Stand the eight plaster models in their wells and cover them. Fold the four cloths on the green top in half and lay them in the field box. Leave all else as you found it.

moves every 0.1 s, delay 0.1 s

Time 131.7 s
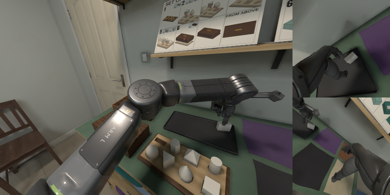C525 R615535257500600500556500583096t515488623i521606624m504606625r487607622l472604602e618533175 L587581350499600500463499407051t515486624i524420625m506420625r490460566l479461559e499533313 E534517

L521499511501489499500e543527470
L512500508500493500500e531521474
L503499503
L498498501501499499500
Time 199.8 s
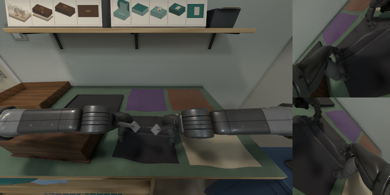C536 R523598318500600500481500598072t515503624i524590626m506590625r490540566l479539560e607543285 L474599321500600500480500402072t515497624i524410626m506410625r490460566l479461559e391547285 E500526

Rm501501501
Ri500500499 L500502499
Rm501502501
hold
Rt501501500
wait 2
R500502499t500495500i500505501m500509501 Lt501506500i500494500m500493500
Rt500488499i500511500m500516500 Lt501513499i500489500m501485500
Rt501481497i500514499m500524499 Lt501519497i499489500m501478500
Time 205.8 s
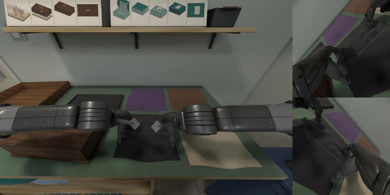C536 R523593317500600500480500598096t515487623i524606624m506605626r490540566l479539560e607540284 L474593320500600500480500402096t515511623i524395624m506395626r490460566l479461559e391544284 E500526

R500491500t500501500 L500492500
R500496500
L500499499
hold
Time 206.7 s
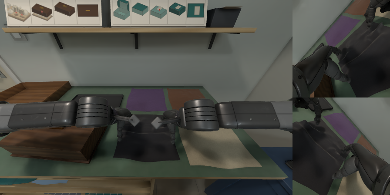C536 R523591318500600500480500598082t515500625i523596627m506598625r490540566l479539560e607539283 L474592321500600500480500402083t515502624i524406626m506403625r490460566l479461559e391544284 E500526

R500504501501500500500t500504500i500493499m500489500 L501503500501500500500t500498500i500499500m500503500
R500504502t500506500i500496500m500495500 L501504500t500489500i500505500m500506500r500500499l500500499
R500503502501500501500i500495500m500495500 L501504500t500496500i500502500m500503500r500500501l500501500
R500504502t500503500i500499500m500499500 L501504500m500505500
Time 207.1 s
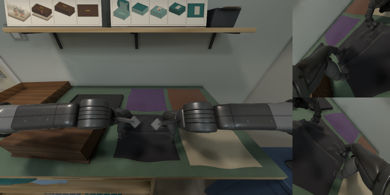C536 R523593319500600501480499598065t515507624i523588625m506587625r490540566l479539560e607541284 L474594321500600501480501402066t515492624i524412626m506411625r490460565l479461559e391545284 E500526

R500504501501500500500t500509500i500496500m500495499r500501499l500500499 L501503501501500500500t500498500m500502500r500500501
R500503502t500501500i500497500m500499500r499500500l500499500 L501503501t501488499i500505499m500506499r500500498l501499499
R499502501501500500500t500499500 L501502500t500501500i500502500m500502500r501500500l501500500
R499502501r500500501 L500502500t500503500r500500501
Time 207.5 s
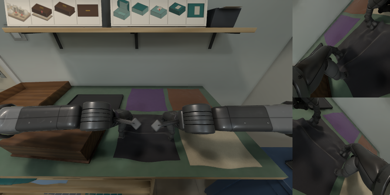C536 R523595320500600502481498598056t515512624i523584625m506583625r490540565l479539560e607542284 L475595322500600502480502402054t515485624i524416625m506416625r490460565l479461559e391546285 E500526

R500501500501500500500 L500501499i500499500r500500501l500500501
L500500499
Rl500501500
hold
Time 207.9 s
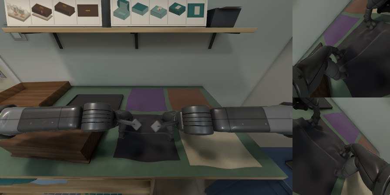C536 R523596320499600503481497598060t515509624i523584625m506584625r490540566l479539560e607542284 L475596322500600502480502402060t515490624i524416625m506416625r490460566l479461560e391546285 E500526

hold
R500501499 L500501499
R500504499 L500503499
R500506499 L500505499
R500506500 L500504499
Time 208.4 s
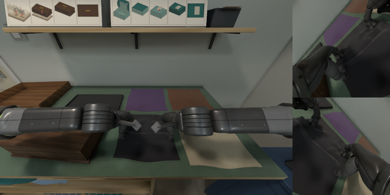C536 R523597320499600503481497598060t515509624i523584625m506584625r490540566l479539560e607543284 L475598322500600502480502402060t515490624i524416625m506416625r490460566l479461560e391547285 E500526

R500505500 L500504499
R500506499 L500504500
R500505499 L500505500
R501504499t501501500
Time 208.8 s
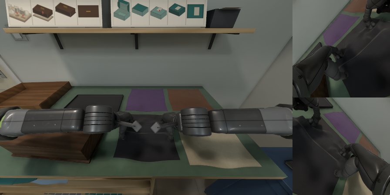C536 R522598321499600503481497598060t514509624i523584625m506584625r490540566l479539560e607544285 L475598323500600502480502402060t514491624i524416625m506416625r490460566l479461560e392548286 E500526

R501503499 L499503499
hold
R500502499
Rt501501501 L499502499
hold
R501501499
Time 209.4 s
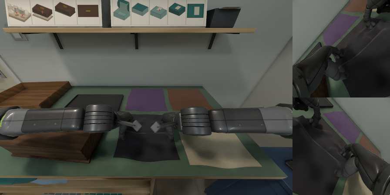C536 R522598321499600502480497598060t514509625i523584625m506584625r490540566l479539560e607544285 L475598322500600501480501402060t515491624i524416625m506416625r490460566l479461560e392548285 E500526

Lt501500501
Rt502501500
R500502499
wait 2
R500502499500500500500 Li500501500m500501500
R500502499498500500500 L500503499500500500500t500495500i500503500m500503500r500500498l500500498
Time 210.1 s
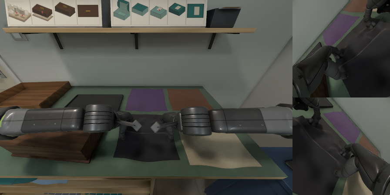C536 R523598321499600502480498598060t515509624i523584625m506584625r490540566l479539560e607544285 L475598322500600501480501402060t515491625i524416625m506416625r490460566l479461560e391548285 E500526

L500503499499500500500t500492499i500505500m500505499r500500497
Ll501500497
R500502499 L499502499t501494500i500503500r500500497
Lt501495500i500502500m500502500r500500497l501499497
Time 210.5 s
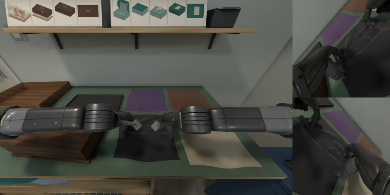C536 R523598321499600501480499598060t515509624i523584625m506584625r490540566l479539560e607544285 L475598322500600500480500402053t514489624i524420625m506421624r490460563l479461557e392548285 E500526

Lt501496500
Lt501497500r500499498
Lr500499500
Lt501498500m500500501r500500501l500500501
Lr500500502l500501502
Lr500500502
Lr500500502l500500502
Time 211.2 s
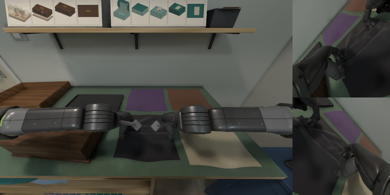C536 R523598321499600501480499598060t515509624i523584625m506584625r490540566l479539560e607544285 L475598322500600500480500402052t514489624i524421625m506422625r490459563l479461557e392548285 E500526

hold
Rt501502500i500499500m500499500 Li500501500l500500501
R500503499t500505500i500495500m500495500 Lt501493500i500503500m500502500
L499503500t501488499i500505500m500504499r500500497l500500498
R500502499i500495500m500495500
Ri500495500m500495500 Lt501487499i500504499m500504499l501499498
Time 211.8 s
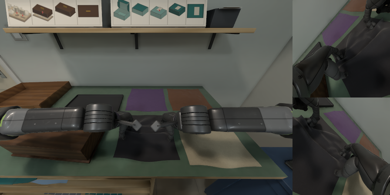C536 R523598321499600501480499598055t514510624i523579625m506581625r490540566l479539560e607544285 L475598322500600500480500402045t515485624i524425625m506425625r490459562l478460556e392548286 E500526

Rt501505500i500495500m500495500 L500502501t501489499i500504499m500504499r500500497l501499498
Ri500495500m500495500 Lt501490499i500505499l501499498
R501503500i500495500m500495500 Lt501491499m500503500r500500497l500500498
Rt501501500i500495500m500495500 Lt501492499i500503500m500503500r500499497l500500498
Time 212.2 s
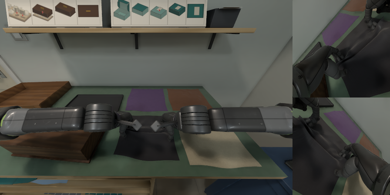C536 R523598321499600501480499598050t514510624i523574625m506576625r490540566l479539560e607544285 L475599322500600500480500402034t515478623i524430624m506429624r490459559l479459554e392548286 E500526

Ri500495500m500495500 L499502500t501493499i500503500m500503500l500500498
R500502500499501499500i500495500m500495500 L500503500t501493499m500503500
Ri500495500m500495500 Li500503500r499499499l500499499
R500503499500500500500i500494500m500495500 Lt501493499m500502500l500499499
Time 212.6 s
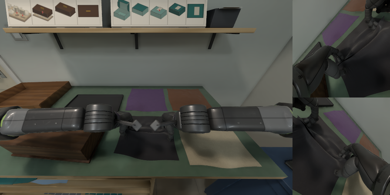C536 R523598321500600500481500598045t515511624i523570626m506571625r490540566l479539560e606543286 L475599322500600500480500402028t515476623i524432624m506433624r490458557l479459552e392548286 E500526

R501503498i500494500m500495500 L499502500i500503500m500502500r499499499
Ri500496500m500495500 Lt501494500m500502500r500499499
Ri500498499m500494500 Lt500495500i499503500m500502500
Ri500499499m500494500 Lt500496500i499503500m500502500
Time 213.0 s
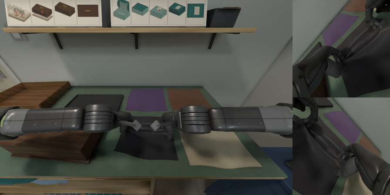C536 R523598321499600501481499598041t515511624i524568626m506566626r490540566l479539560e606544285 L475599322500600501480501402020t516470623i524434625m506435624r490457556l478458551e392548285 E500526

Rm500494499 L499503499t500496500i499504500m500503500
Rm500497500 Lt500496500m500503500
Rt500507500i500497500m500498499r500500499l500500499 Lt500495499i500504500m500503500
Rt500512499i500495499m500497498r500500497l500500497 Lt500494499i500504500m500503500
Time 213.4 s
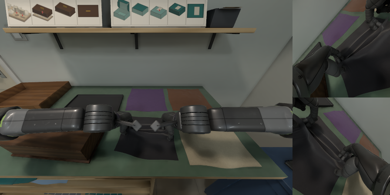C536 R523598321500600501481499598037t515512624i524567625m506562625r490540566l478539560e606544285 L475599322500600501480501402016t516468623i523437625m506438624r490457556l478458551e391548285 E500526

Rt500514499i499494499m500496498l501500497 Li500504499
Ri499494499m500496499r500500497 Lt500496499i500504499m500503499
Rt501512499m500496500r500500497l501501498 Li500504499
Rt501511499i500497500m499496500l501500498 Lt500498500
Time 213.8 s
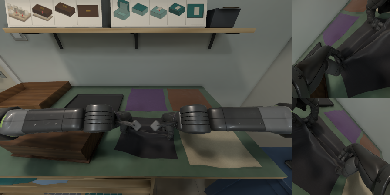C536 R523598321500600500481500598025t515519624i523560624m507558624r490540562l479540557e606543285 L475599323500600501480501402007t516462622i524439625m506441623r490457556l478458551e391548285 E500526

Rt501510499i500497500r500500497l500500498 Lm500501500
Rt501510498i500496499m500496499r500500497l500500498 Lm500501500
Rm500496499l500500498 Lt500498499i499504499m500502500
Rt501508499i500497500m500496500r500501497l500501498
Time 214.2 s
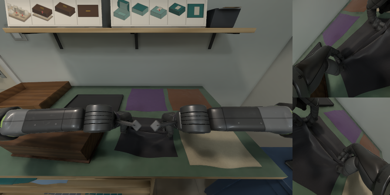C536 R523598321500600500481500598015t515525623i523556624m506554623r491540559l479540554e606544285 L475599323500600501480501402005t516461622i524440624m506442623r490457556l478458551e391548285 E500526

Rl500501498 Li499505499
Rt500506499i500498500m500498499 Lt500499500
Rt500507499i500497499m500497499r499501499l500501499
Ri500497499m500496499l500501499
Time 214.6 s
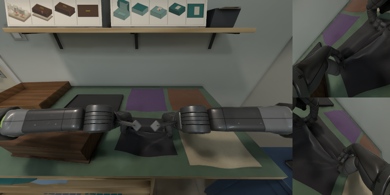C536 R523598321500600500481500598008t516529623i523554624m506551623r490541557l479541552e606544285 L475599323500600501480501402003t516461622i523441624m506443623r490457556l478458551e391548285 E500526

Ri500497500m500497500r499501499 Lt500498500m500501500
Rt500506499i500497500m500497500r500501499
Rm500497499 Lm500502500
Rt500507499i499497500m500496499r500501499 Li500504500
Ri499497500 Lt500498499
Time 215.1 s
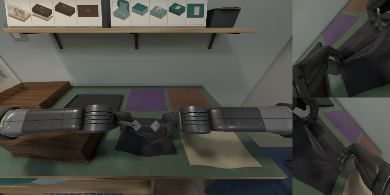C536 R523598321500600500481500598005t515531623i523551624m506549624r490542556l478542551e606544285 L475599323500600501480501402003t516460622i523441625m506444624r490457556l478458551e391548285 E500526

Rm499496499 Lt500497499i500505499m500502499
Rt501508499i500496499m499495499 Lm500503499
hold
Rt501509498m500495498 L500503497i499504499
R501502499t501510498i499496499m500494498
Rt501518495i498492498m499491496r500500501l500500501 Lt501489496i498508497m500506497r500500501l500500501
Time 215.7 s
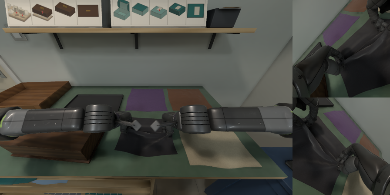C536 R523598321500600500481500598003t515531624i523550625m506548625r490543556l478542551e606543285 L475599323500600501480501402002t516461622i524443625m506445624r490457556l478458551e391548285 E500526

R501501499t503528490i496487495m498486493 L500502498t502479491i498513495m500510495
Rt503531487i496485493m498484491 Lt503477489i497514494m499511494
R501501499t503531487i496485493 Ll500500499
Rt502530487i498484493r500501499l501500499 Lt503478489m499512494r500499499
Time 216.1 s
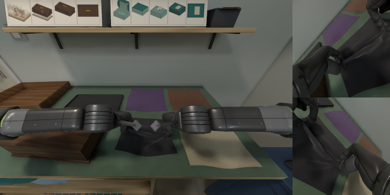C536 R523598321500600500481500598000t517533624i521549625m506546625r490543557l478542552e606543285 L475599323500600501480501402000t515458622i523443625m505445624r490457557l478458552e392548285 E500526

Rt502531487 Li498514495
hold
Lt503478489
Lt503477489i497515494m497513494
